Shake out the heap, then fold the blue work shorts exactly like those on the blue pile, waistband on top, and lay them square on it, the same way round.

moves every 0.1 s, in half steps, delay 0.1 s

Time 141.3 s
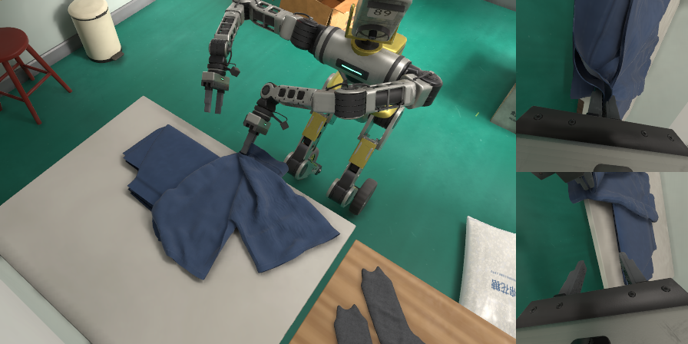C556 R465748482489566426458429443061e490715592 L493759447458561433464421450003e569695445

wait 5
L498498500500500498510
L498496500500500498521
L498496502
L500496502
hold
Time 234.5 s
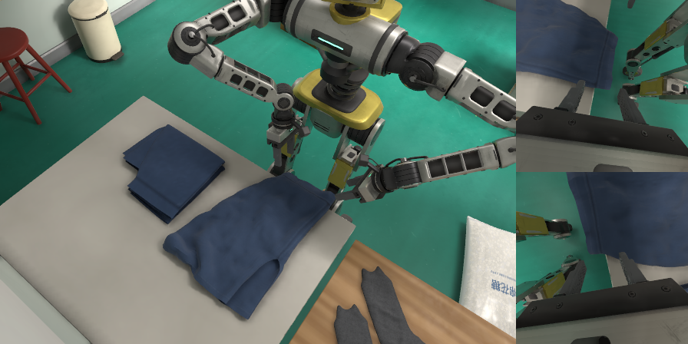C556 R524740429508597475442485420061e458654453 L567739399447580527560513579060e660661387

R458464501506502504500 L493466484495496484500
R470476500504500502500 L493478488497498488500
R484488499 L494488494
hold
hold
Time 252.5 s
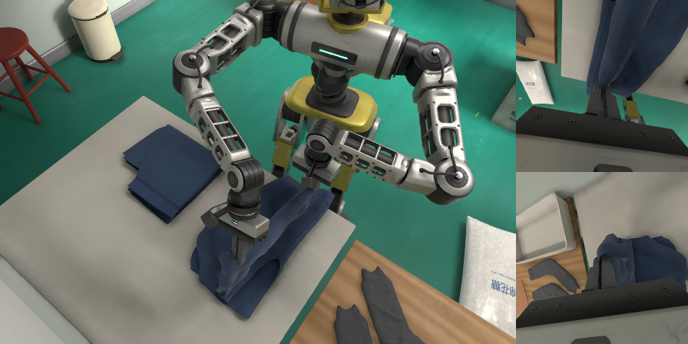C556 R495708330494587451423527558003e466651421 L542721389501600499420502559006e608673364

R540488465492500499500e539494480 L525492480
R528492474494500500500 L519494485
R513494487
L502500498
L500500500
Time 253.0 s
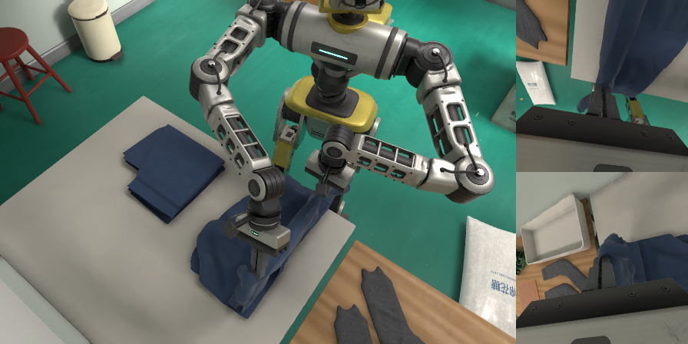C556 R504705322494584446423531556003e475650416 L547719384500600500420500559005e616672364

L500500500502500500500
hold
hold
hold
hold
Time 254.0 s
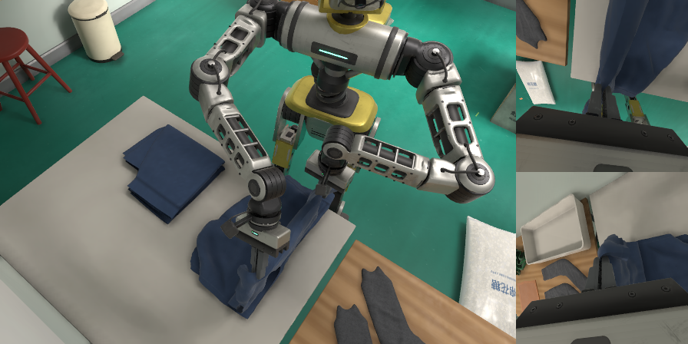C556 R504705322494584446423531556003e475650416 L547719383500600500420500559005e617672364

hold
hold
hold
hold
hold
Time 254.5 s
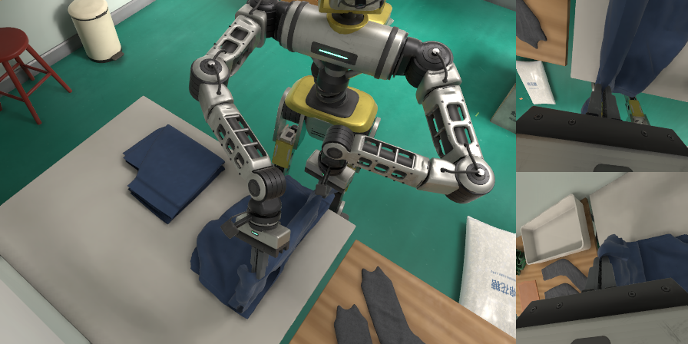C556 R504705322494584446423531556003e475650416 L547719384500600500420500559005e616672364

R517496491498500498500 L510498497
R531492482 L519494491
R533490482498500498500 L521494491498500500500
R523492489 L514496495
R498498504502500500500 L498498504496500496500
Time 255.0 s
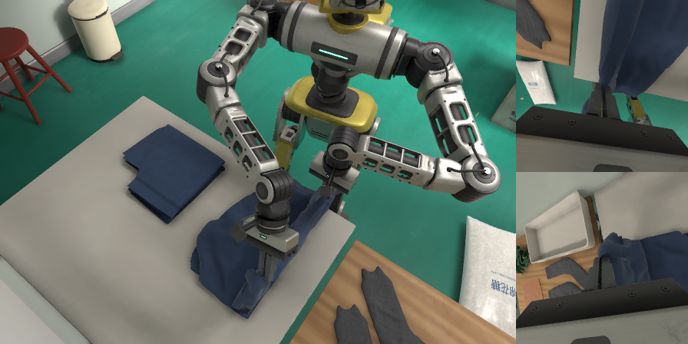C556 R509703319495584445424532556003e480650414 L551718382500600500420500559005e620671364

R475504518506500500500 L483502513496500494500
R458508531506500502500 L470504524496500494500
R447512541508500505500 L464506530496500494500
R441514546508498503500 L458508533496500496500e434500498
R441516548508498503500 L456510533496500496500e430482498
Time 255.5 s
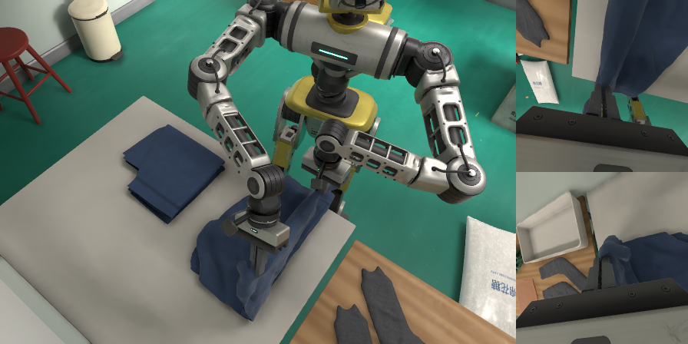C556 R502705325494586449423528558003e473649417 L545719387505600497420506560005e610672363

R443518544508498503500 L460510533496500494500e434484500
R447520541508498505500 L462510530496500496500
R454522537510500503500 L464514528
R458526535510500501500 L468518526500500502500
R460532533510498501500 L468522524502500504500
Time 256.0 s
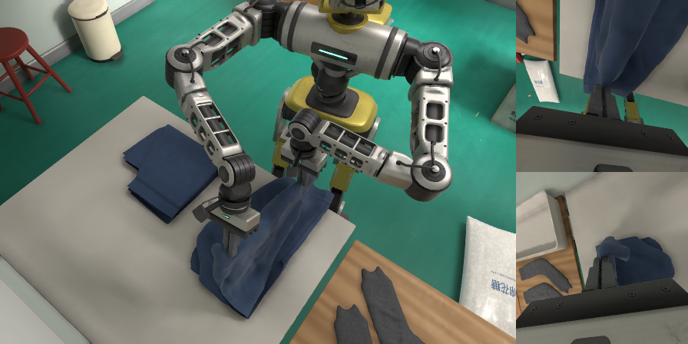C556 R487710337492589456422522558003e460650425 L534722395509599493420511559005e593670364

R460536531510498501500 L469526522
R462538530510498501500 L469530522502500502500
R464540530510500501500 L471532522502500502500
R466542528510500501500 L473532520502500502500
R466542526508498501500 L475532518502500504500
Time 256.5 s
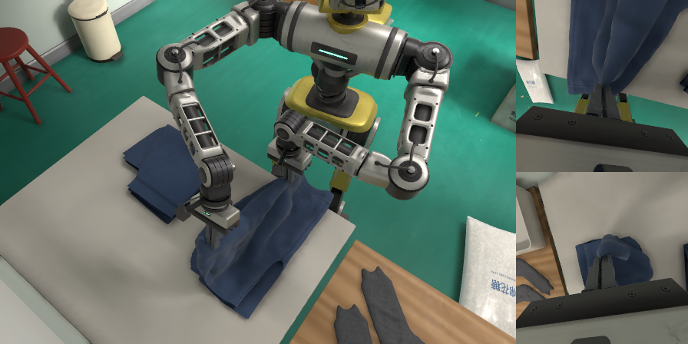C556 R476720346492593464421516559003e453654431 L526730402507600495420509559005e584675368

R468544524508498501500 L477534519
R470548524508500501500 L477536517502500502500
R473550522508500501500 L479536515502500502500
R475552520508500501500 L481538515502500502500
R477552519506500500500 L481540515
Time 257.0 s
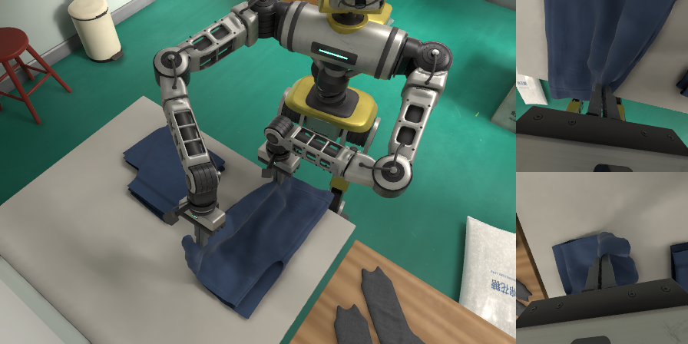C556 R467733353493596472420511559003e451659434 L519740406505600497420506559005e579681372

R477552517506500500500 L483542513502500502500
R481552517506498500500 L483540511
R483552515506498500500e506520498 L485540511
R485544511504500500500e506516496 L489532509500500502500
R492532507502500500500 L494522506
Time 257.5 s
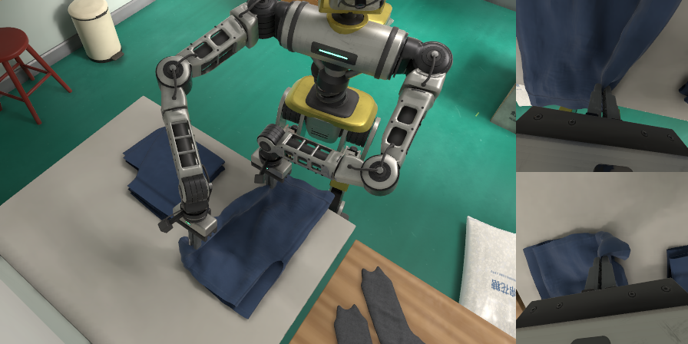C556 R462748358493597478420508559003e451666435 L514751410504600498420504559005e575687377

R496514504502500500500 L498512502
hold
R500500500
hold
R502498500 L500498498
R508486495498500500500 L504490494
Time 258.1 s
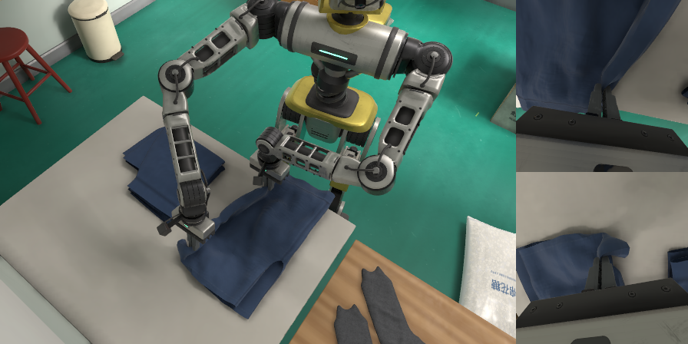C556 R460752359493598479420507560003e452668435 L513754411503600498420504559005e575688378

R515472487496500500500 L513478491
R525456480494500500500 L521466487
R536444474490500501500 L525458482
R538442470490502501500 L527454478
R538444468490502499500 L529456478
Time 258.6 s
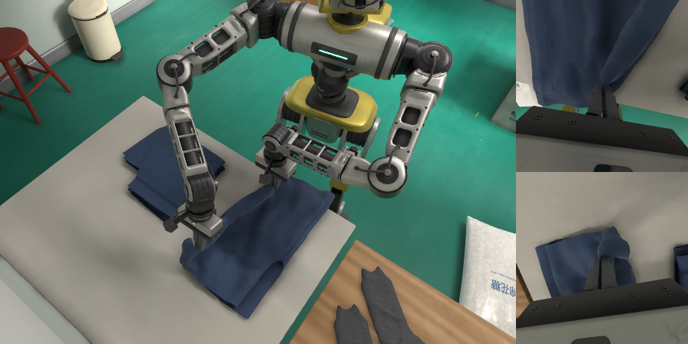C556 R467741354492596473420510559003e452664434 L518746407502600498420503559005e579685374

R540444469490500499500 L529458478
R542446469490500499500 L531460478
R542448467490500499500 L532462476
R544452467490500499500 L532464474
R544454465490502499500 L534464474502502500500
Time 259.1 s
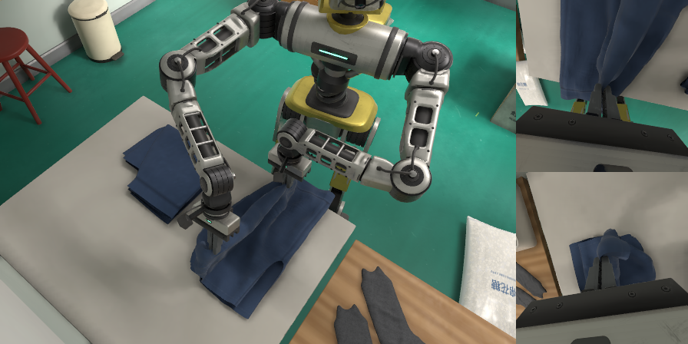C556 R478726345493593464421517559003e455658430 L527735401502600498420503559005e588679368

R546454463490502497500 L536466476
R547454461488502497500 L536468474502500502500
R547456461488502497500 L536468472
R549458461488502497500 L538470470
R551460459488502497500e538480474 L540472471502500500500
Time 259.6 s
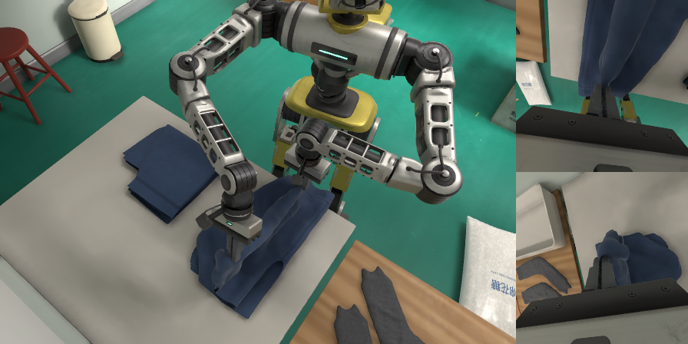C556 R491714334494589455422524558003e462653423 L537725393501600499420501560005e600673364

R553464457488502497500 L540474469
R553466457488502497500 L540474469
R553472457488502497500 L540478469500500500500
R551476457488502497500 L540482469
R544484465490502497500 L534486474
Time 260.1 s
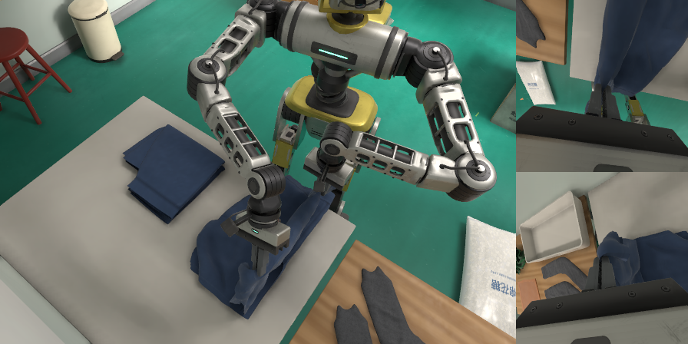C556 R506705322495584446424532557003e474650416 L548718384500600500420500560005e615668363

R532490474492500497500 L523490481
R515496485 L513496491
L504498498
L500500500
hold
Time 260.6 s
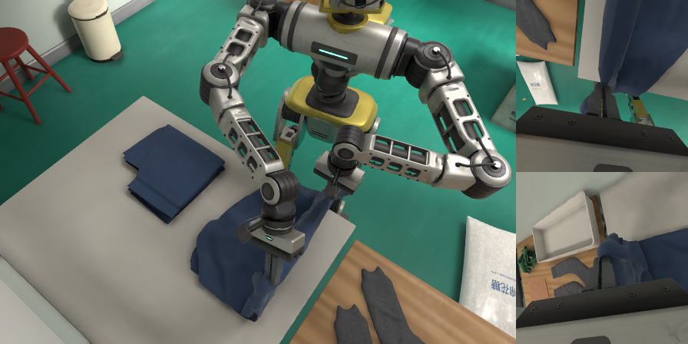C556 R512703318497582442425536555003e481651413 L552717381500600500420500560005e622666364

hold
hold
hold
hold
hold
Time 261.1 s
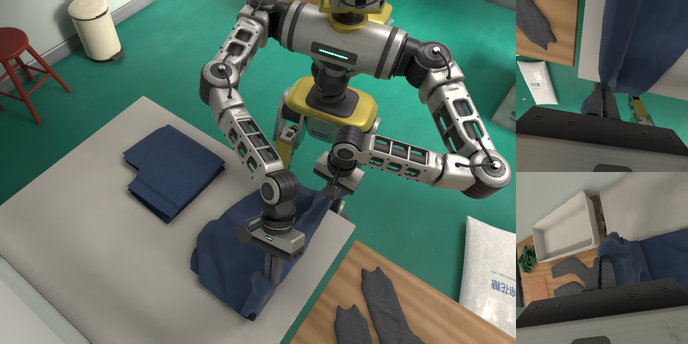C556 R512703318496582442425536555003e481651413 L552717381500600500420500560005e622666364

hold
hold
hold
hold
hold
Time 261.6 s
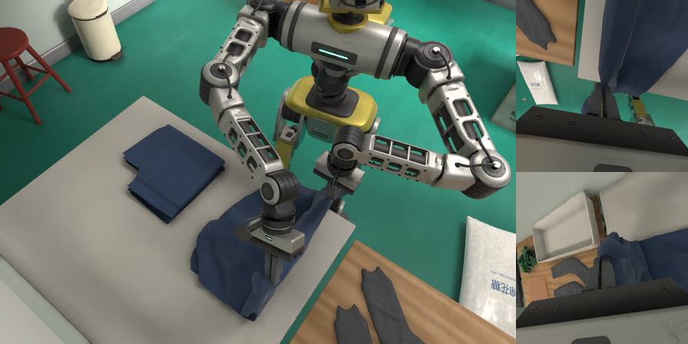C556 R512703318496582442425536555003e481651413 L552717381500600500420500560005e622666364

hold
R513502487498502500500 L510500495502500502500
R524506475496502498500 L521502489
R528508474496502498500 L525502490
R515508481496502500500 L518502493
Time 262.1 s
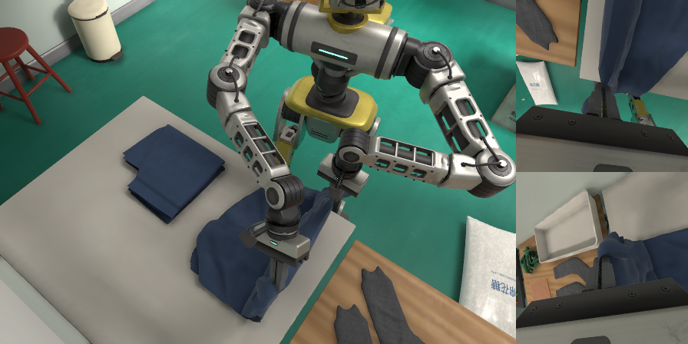C556 R515704314497581442426537556003e485652412 L555717379499600500420499560005e625666365

R490504501500500502500 L502500502500498498500
R467502522504500504500 L485498513
R448500537506500504500 L473498520
R441502542508498505500 L468500524
R447508541508498505500 L468504524
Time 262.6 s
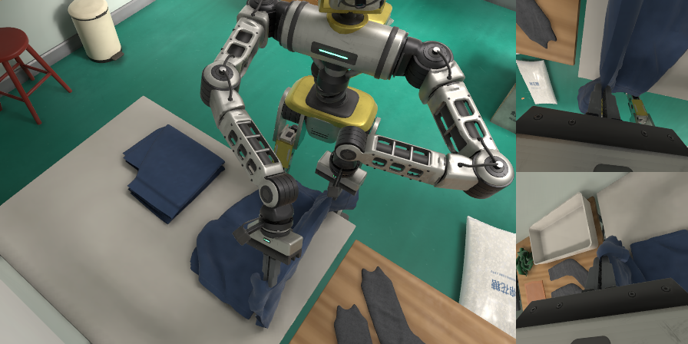C556 R509705319495582444425534556003e482652413 L553717381500600500419500559005e624666364

R456516537508500503500 L470512524e462502494
R460526533510500503500 L473520522
R460534531510498503500 L471526520
R464538530510498501500 L471532522
R466538528508498501500 L471532522
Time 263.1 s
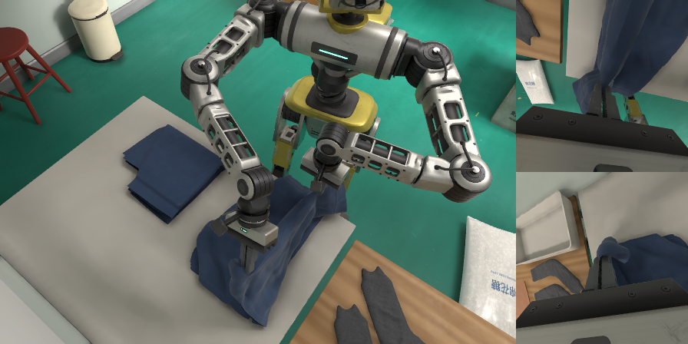C556 R497711328493587450423527558003e470652419 L544722388500600500419500559005e613669363

R468540526508498503500 L473532522
R468542526510498503500 L473532520498500500500
R468544526510500501500 L473534520
R468542524508500501500 L473532520
R468540524508498501500 L473532520
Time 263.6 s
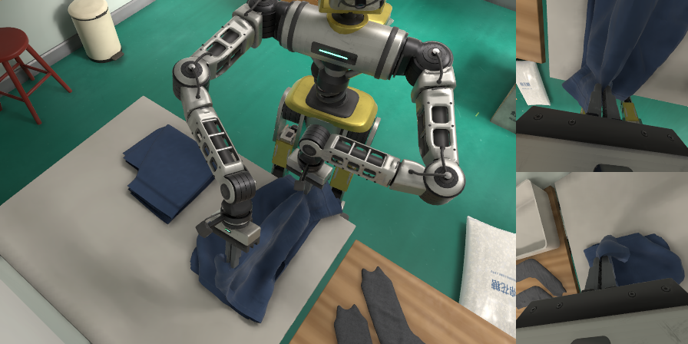C556 R488723335493590458422521559003e464657422 L536731394501600500419501559005e603675364

R468540526510498501500 L473532518500500498500
R468540526508500501500 L473530518
R466540526508500503500 L473530520498500500500
R468540524508498503500 L475530520
R468540524508498501500 L475530520
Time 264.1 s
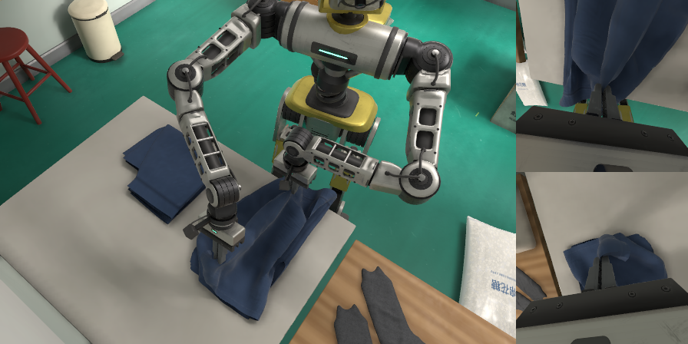C556 R479734342492593465421516559003e459661426 L529740399502600499419502559005e593680367

R468540526508500501500 L473530520500500500500
R466538526508500501500 L473530518
R466540526508500501500 L475532520
R468538524508500501500 L473530520
R468538526510498501500 L473530520500500500500
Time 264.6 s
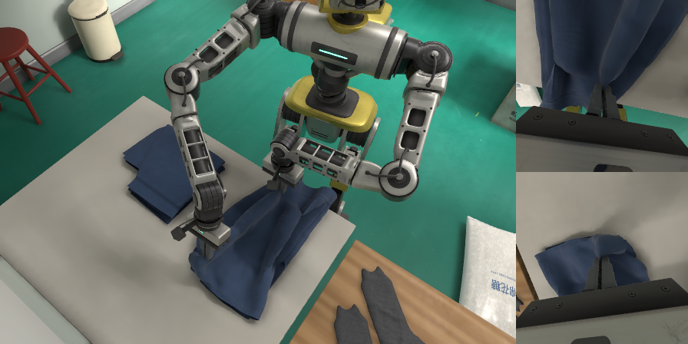C556 R470745349493596472421511560003e457666429 L522749405502600499419502559005e585685372

R468536524510498501500 L475528518
R475532520508500501500 L479522515
R481522515504500500500 L485516511
R490510507502500500500 L494508506
L498502502
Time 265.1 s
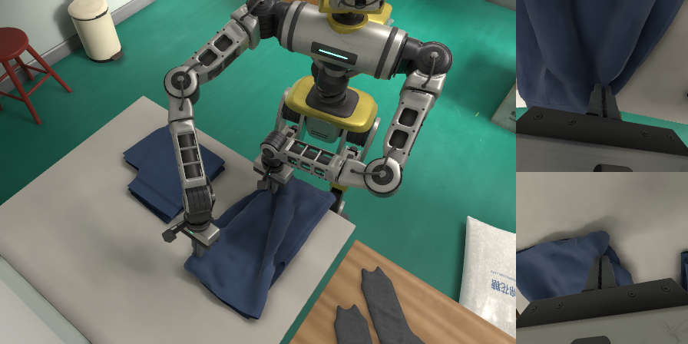C556 R463754355493597479420507560003e456671432 L516755409502600499419503559005e578689377

hold
L500500500
hold
R500500500
R496502504 L498502502
R492504507e496494502 L494504506
R485506511 L491504509498502500500
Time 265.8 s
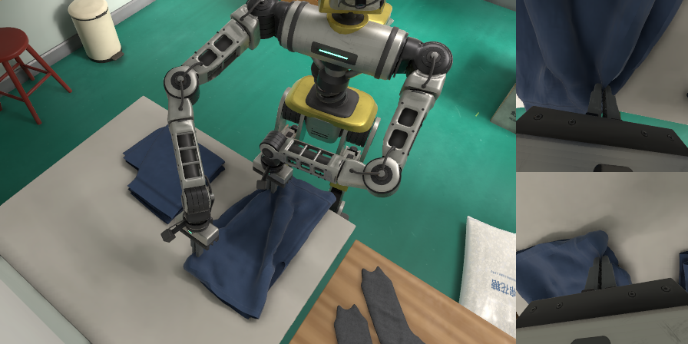C556 R463754355493597479420507560003e455671432 L515755409502600499419502559005e578689377

R481506513 L489506511
R481508515 L487508511
R481508513 L487508511500500498500
R483506511 L489506509
R488504507 L494504506
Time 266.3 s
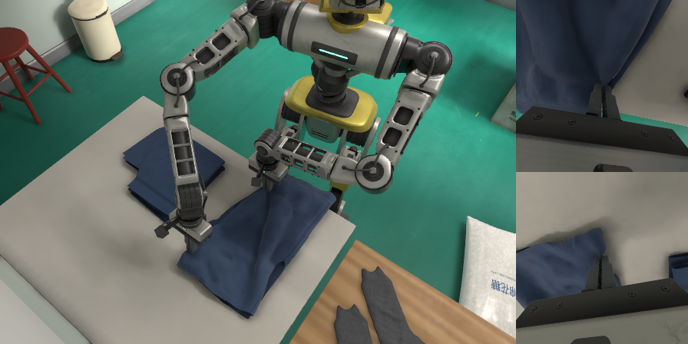C556 R458756359493597479420507560003e453671435 L512757412503600498420504560005e574690380

R494502504502498500500
L498500502
R500500500500500500500
R500500500
hold
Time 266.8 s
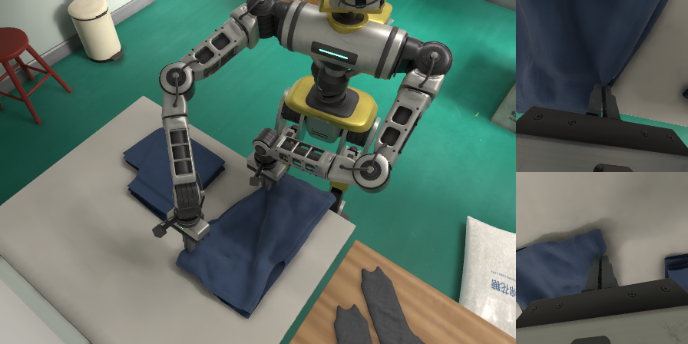C556 R457756360493598479420507559003e452671435 L511758413503600498420504560005e573691381

hold
R496502502 L498504502
R492504503 L496508504
R488504503 L494510506
R490504503 L494508506
L498506504
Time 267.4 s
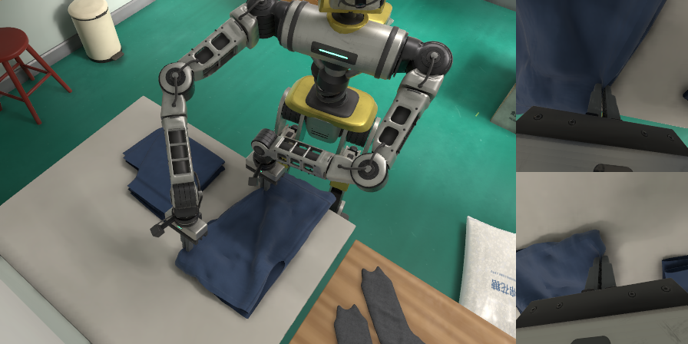C556 R455757360493598479420507559003e452671436 L510759414503600498420504560005e572691382

hold
L500500502
R498500500
L500500502500500500509
hold
L500498500500500500514
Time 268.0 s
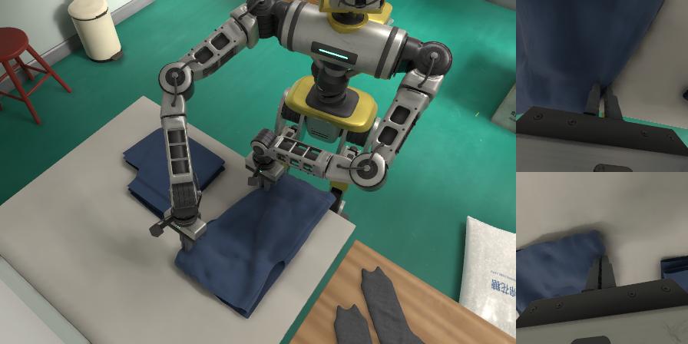C556 R454757361493598479420507559003e451671436 L510760414503600498420504560014e571692382

hold
L500496498500498500509
L500494498
L500492500
L500494500
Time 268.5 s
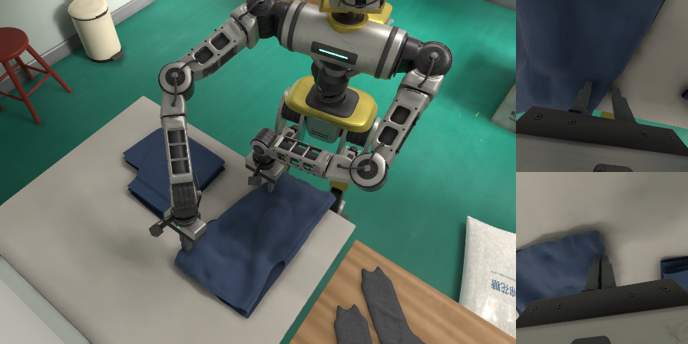C556 R454757360493598479420507559003e451671436 L510759414503600498419504559037e571691382

hold
hold
R508486501 L500488502
R518472501 L500474504498502500503
R526460502500502500500 L502462504
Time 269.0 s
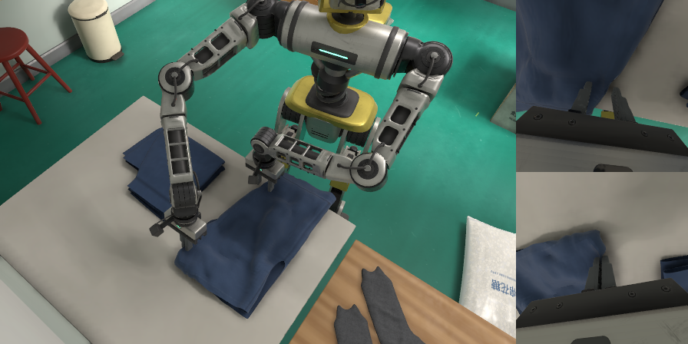C556 R455756361493598479420507559003e451671436 L510757414503600498419504559037e571691382

R532458504 L506456504500500502500
R534464500 L514456503
R536476498 L522460499502500500500
R536484498502498500500 L535464492
R536488498504498500500 L545466483502500502500
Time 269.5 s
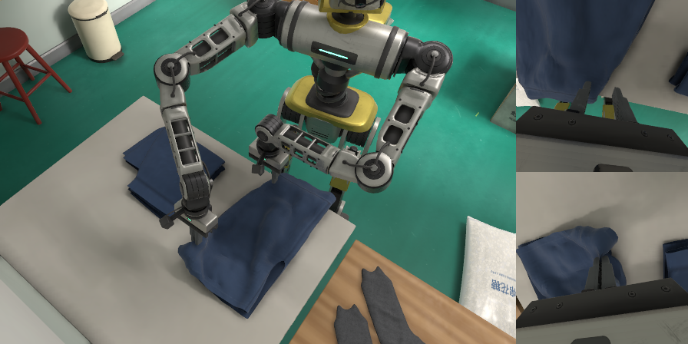C556 R464746361493598479420507560003e450665436 L513746415502600498420503560040e573686378

R534488496 L554468477
R534490494502500498500 L560470472
R532492494502500498500 L562474470502500500500
R530494496 L562476472
R530498498502500500500 L558476472
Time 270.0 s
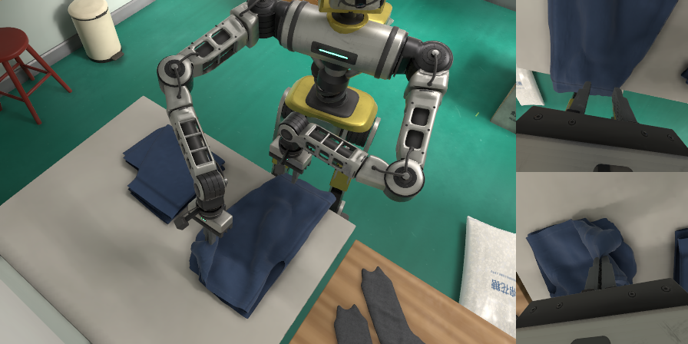C556 R473743360494598481420506560003e453664433 L528737408500600499420501560040e588682369

R526502498504500500500 L554478473500500500500
R524510498 L554480473
R526516500502500500500 L554482473
R524520500502500500500 L552482471
R522524497502500498500 L552484471
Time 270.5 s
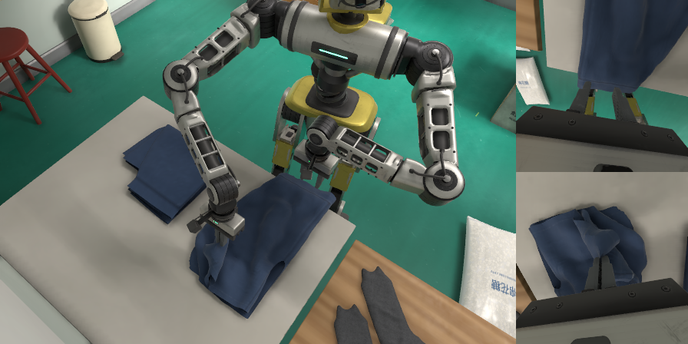C556 R481745359494598484420505560003e456665429 L544731401500600499420500560040e606678365

R520530497504500498500 L554486469500500500500
R520534499 L552486469
R516528499 L542490475
R510522501 L529494484
R506512500 L517498491
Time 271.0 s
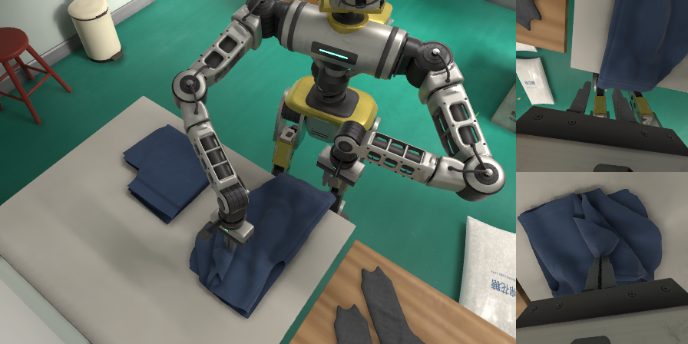C556 R486753359495599486420504560003e461670426 L558727393499600499420500560040e625673366

R502504500
R500500500502500500500 L500500500
hold
hold
R500502500500500500510
